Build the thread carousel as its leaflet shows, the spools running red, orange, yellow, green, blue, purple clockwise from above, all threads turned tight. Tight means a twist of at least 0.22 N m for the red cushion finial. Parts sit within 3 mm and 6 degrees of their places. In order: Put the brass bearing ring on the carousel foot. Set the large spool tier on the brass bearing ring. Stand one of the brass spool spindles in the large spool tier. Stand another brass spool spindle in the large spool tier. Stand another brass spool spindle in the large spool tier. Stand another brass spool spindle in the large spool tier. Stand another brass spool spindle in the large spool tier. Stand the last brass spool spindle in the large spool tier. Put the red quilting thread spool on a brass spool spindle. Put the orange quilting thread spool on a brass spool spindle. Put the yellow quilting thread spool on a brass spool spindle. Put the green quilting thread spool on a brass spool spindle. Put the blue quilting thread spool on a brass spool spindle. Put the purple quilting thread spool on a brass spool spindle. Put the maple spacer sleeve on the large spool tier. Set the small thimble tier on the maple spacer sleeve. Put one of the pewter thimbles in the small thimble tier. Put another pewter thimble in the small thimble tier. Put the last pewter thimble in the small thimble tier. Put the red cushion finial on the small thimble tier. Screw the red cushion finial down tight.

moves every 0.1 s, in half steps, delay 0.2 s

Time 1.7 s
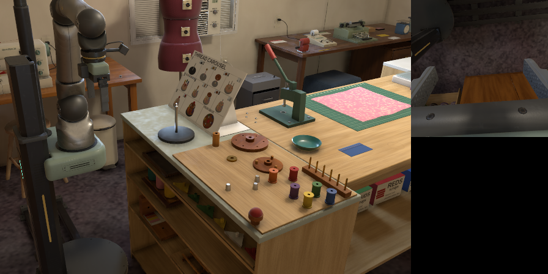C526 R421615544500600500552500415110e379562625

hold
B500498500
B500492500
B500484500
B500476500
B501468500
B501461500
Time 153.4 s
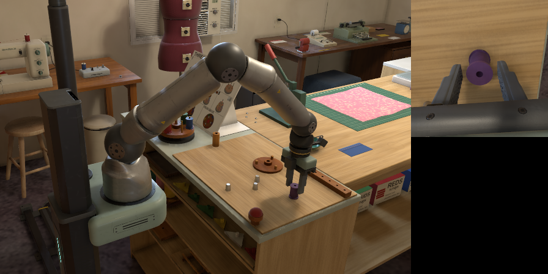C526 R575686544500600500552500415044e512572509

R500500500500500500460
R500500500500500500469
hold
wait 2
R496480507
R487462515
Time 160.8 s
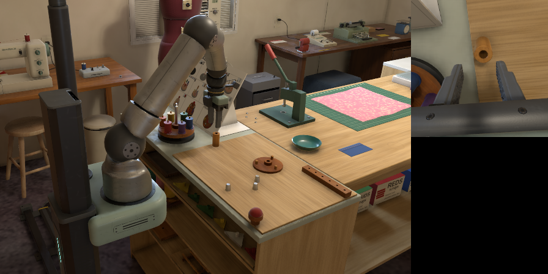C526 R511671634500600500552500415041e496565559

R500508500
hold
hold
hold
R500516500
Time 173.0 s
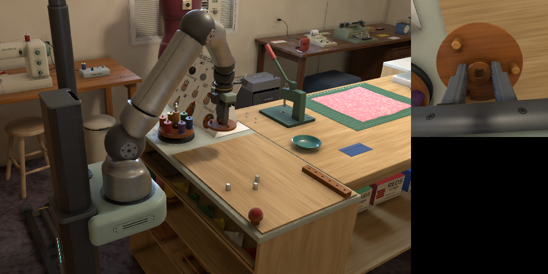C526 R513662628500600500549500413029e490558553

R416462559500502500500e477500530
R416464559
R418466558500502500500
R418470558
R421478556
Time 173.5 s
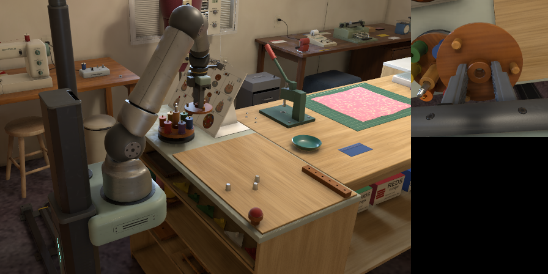C526 R492653642500600500547500412029e484558560

R434492547502502501500
R449506536
R471516521
R486520510500500500500
R496516502
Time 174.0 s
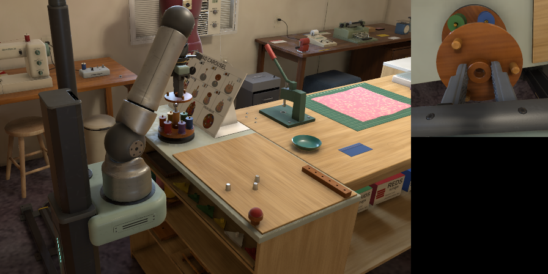C526 R473649656500600500546500411029e478560570

R500508500
hold
hold
R502510501
R502520501
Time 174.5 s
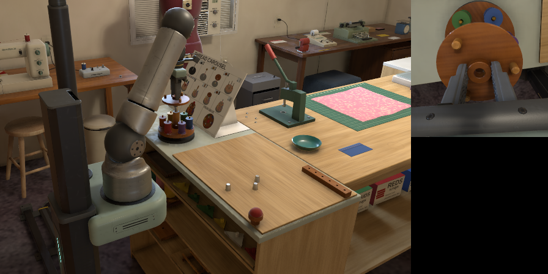C526 R471652657500600500546500411029e478562572

R502524501
R500524500
R500524500e510510507
R500524500
R500522500
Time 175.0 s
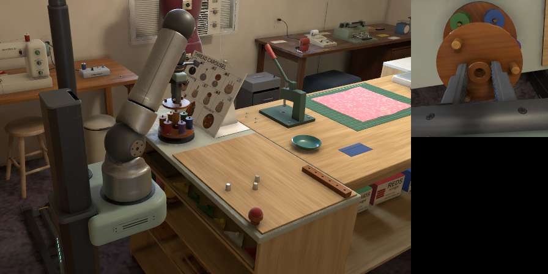C526 R471657657500600500546500411029e479563574

R498522499
R500518500
R500512500
R500506500
hold
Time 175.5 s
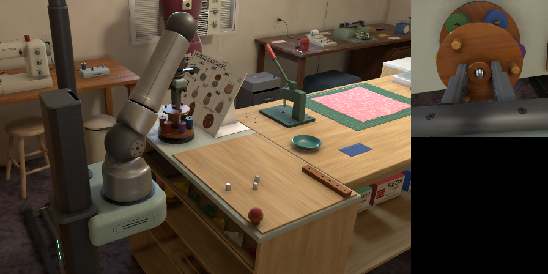C526 R471663657500600500546500411029e480565576

hold
R500500500500500500510
hold
hold
hold
R500486500
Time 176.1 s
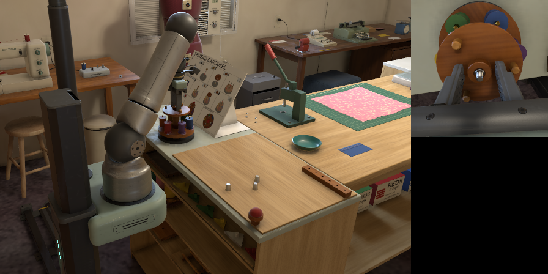C526 R471664657500600500546500411039e481566576

R500462500
R502448494
R507446486
R518460466500500500490
R531484436
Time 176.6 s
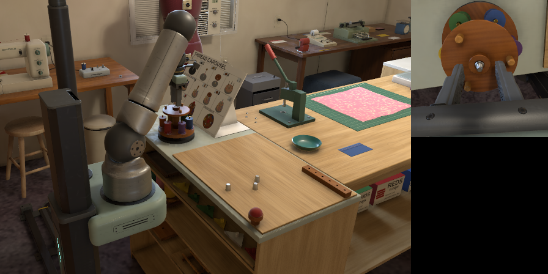C526 R471657657500600500546500411039e479563574

R539506413499498502500e505466431
R545518405e504470430
R546526403500498500500e497472433
R545526400
R545526400498498499500
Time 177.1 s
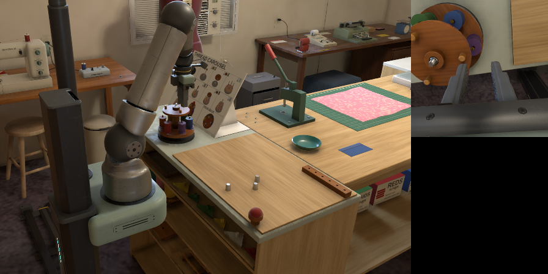C526 R482655636500600501547501412029e478553554

R546526403497498501500
R546526403499498502500
R547526402500498500500
R546526403
R545526405498498499500
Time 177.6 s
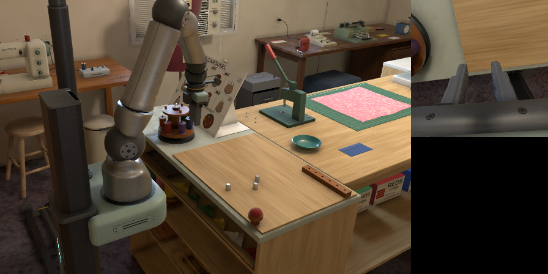C526 R493661612500600500548500413029e474548542

R546526403
R547526402500498500500e499496463
R547526402
R547526402500498500500
R542528405
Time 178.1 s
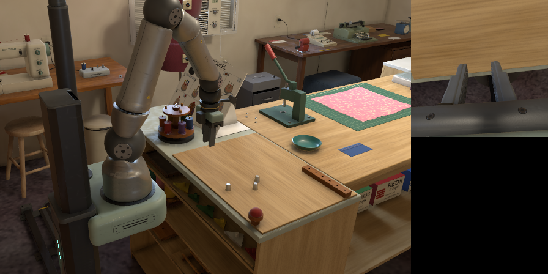C526 R507669582500600501550501414029e471545529

R543530408498498499500
R539532418498498499500
R529532435
R520530456
R512526475
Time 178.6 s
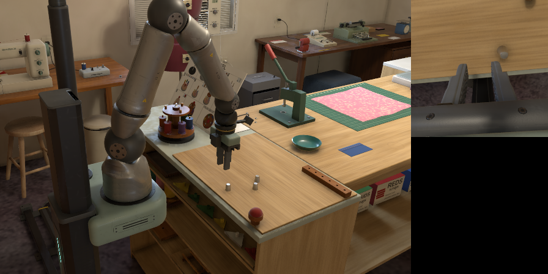C526 R517677560500600501552501414029e475546523

R505520489
R502512497
R500506500500498500500
R500502500
hold
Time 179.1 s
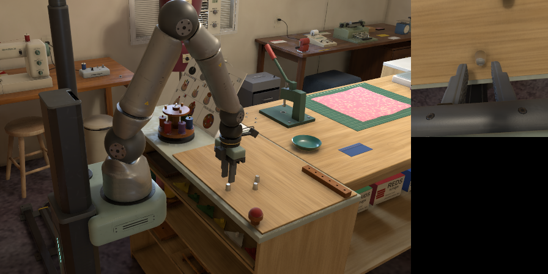C526 R521683553500600500552500415029e482549521

hold
R502518501
R502536501
R502538501
R500528500
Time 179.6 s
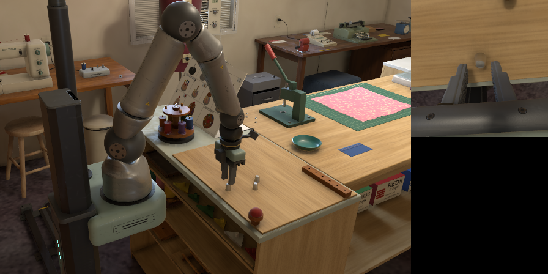C526 R521687553500600500552500415029e486551522

R500516500
R503508499e509506497
Re505504496
hold
R500500500500500500471
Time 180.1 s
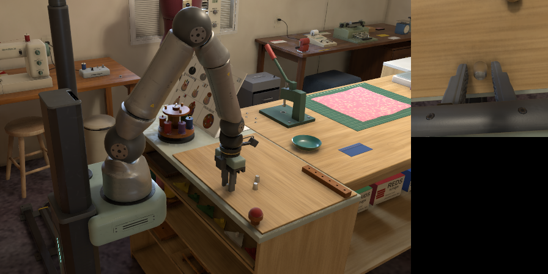C526 R521692553500600500552500415029e490553523

hold
hold
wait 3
R496480507
R492462519
R483454544
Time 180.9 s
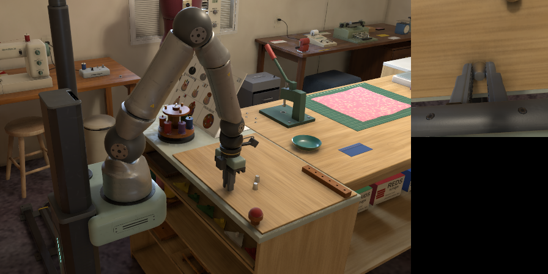C526 R521691553500600500552501415016e488552522

R475456570
R468460587
R463466594
R462470595
R463472598e496500531
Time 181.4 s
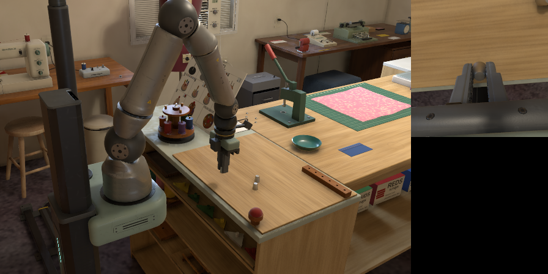C526 R515679570500600500552500415016e479548529

R463472598500500500500e503504531
R464474596
R462474595
R462474595
R463472598
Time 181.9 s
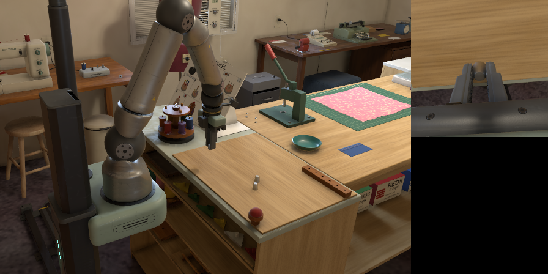C526 R504672596500600500552500415016e478549539

R463472598
R464472596
R464472596
R462474595e514524551
R462474595
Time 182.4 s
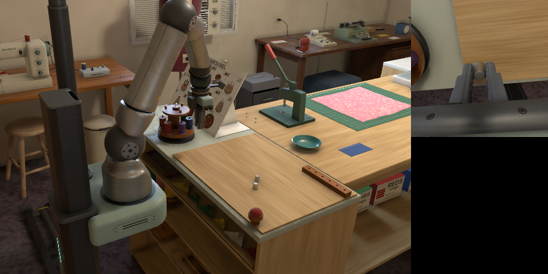C526 R495664620500600500552500415016e480552549

R464474596
R461474597
R463478594
R467480589
R471488575
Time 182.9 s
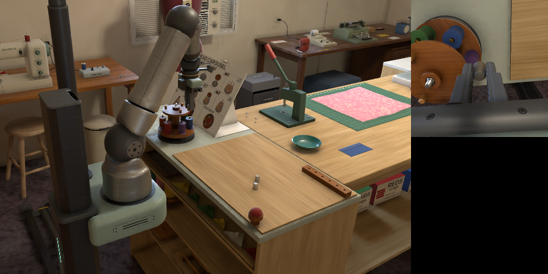C526 R485657647500600500552500415016e482560565

R478496558
R486504539
R492510523
R496510509e506510509
R499508502
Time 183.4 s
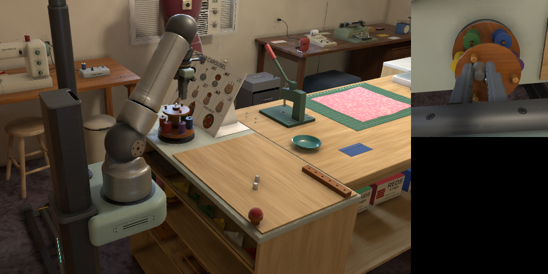C526 R478655665500600500552500415016e480568579

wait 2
R500500500
hold
R500502500
R500510500
R500520500
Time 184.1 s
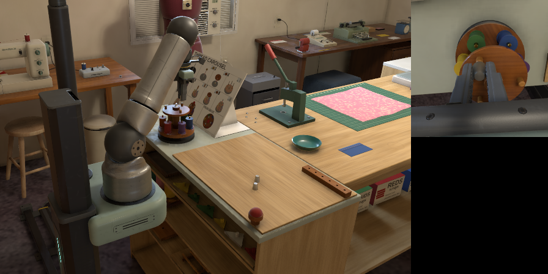C526 R477656667500600500552500415016e481569581

R500524500
R500522500
R500518500
R500514500
hold
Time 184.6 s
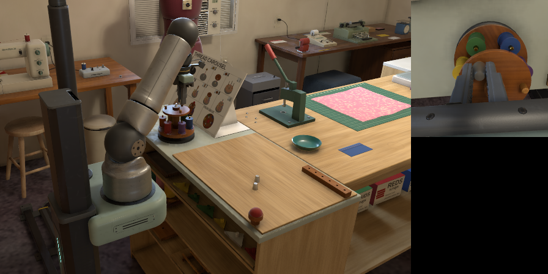C526 R477661667500600500552500415016e481571582

hold
hold
hold
R502500501500500500510
hold
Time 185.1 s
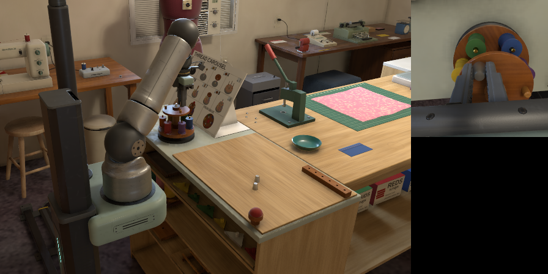C526 R477663667500600500552500415016e482571582

R500500500
hold
R500490500
R500468500
R502450497
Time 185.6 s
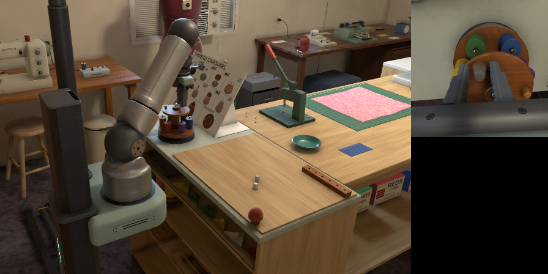C526 R477663667500600500552500415026e482571582

R507444490
R517456475500500500503
R535478449
R551500428e519470440
R558514418e521472437
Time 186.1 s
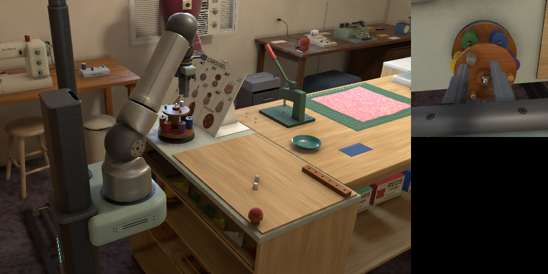C526 R481651661500600500552500415029e481564574

R559522417e517474439
R560524415
R560526415
R560526415
R560524415
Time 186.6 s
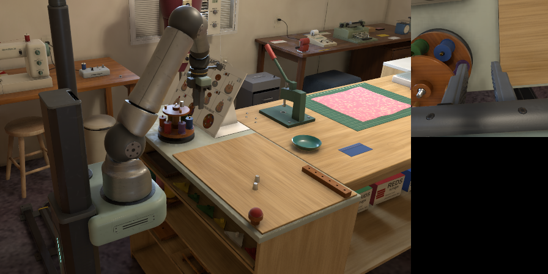C526 R496656640500600501552500415029e484558560

R560524415
R560524415
R560524415e512494453
R560526415
R560526415
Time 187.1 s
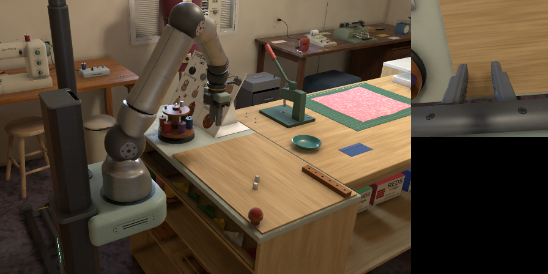C526 R513663616500600500552500415029e486554547

R560524415
R560524415
R561526413
R560526415
R559528417e527512460
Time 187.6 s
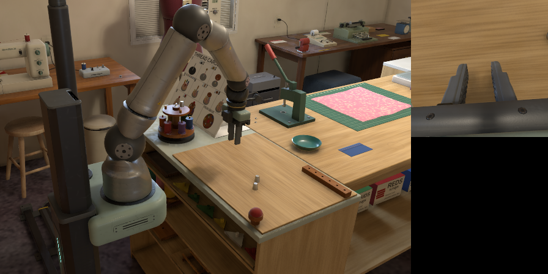C526 R529670593500600500552500415029e489554535

R555530422
R550530430
R537530445
R527528463
R515526478
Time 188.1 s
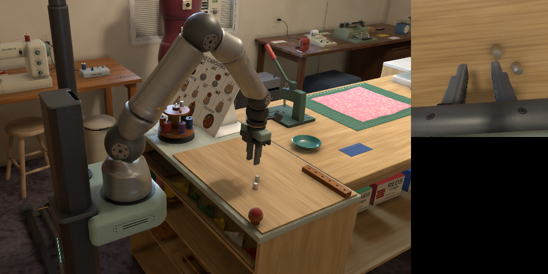C526 R545678570500600500552500415029e497558524

R507520490
R502512497
R500506500
R500502500
hold
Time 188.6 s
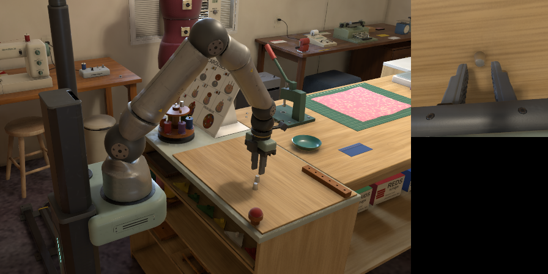C526 R547683567500600500552500415029e500560524

hold
R500518500
R500536500
R500538500
R500528500
R500516500
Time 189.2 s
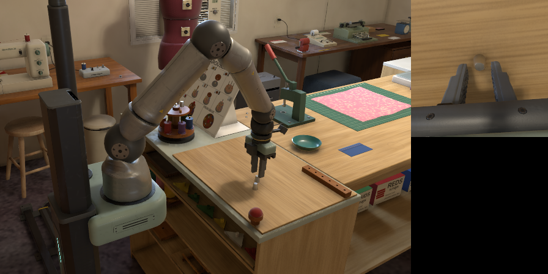C526 R547687567500600500552500415029e503562525

R499508502
R500504500
hold
hold
R500498500500500500471
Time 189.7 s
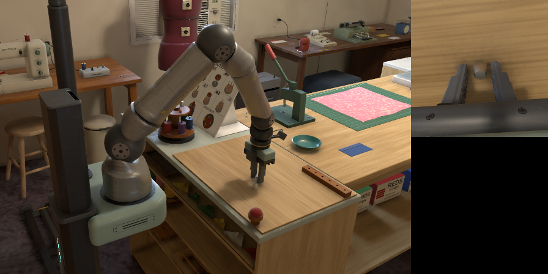C526 R547692567500600500552500415029e505564526

hold
R500500500
hold
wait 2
R494480506
R484460513
